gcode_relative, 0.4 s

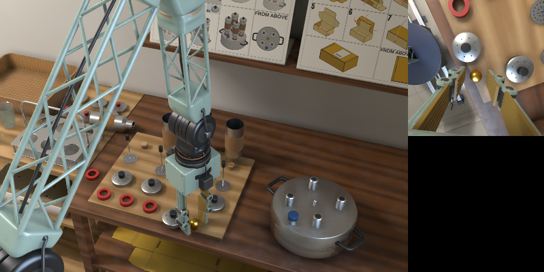R 488 -182 43, 0 0 -100, 87 -50 0, 50. Camera -392 -537 1145, 72 27 -64, 34 -94 0

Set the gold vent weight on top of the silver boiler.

G91 G1 X0.0 Y0.0 Z0.4 A0.0 B0.0 C0.0 S13.6
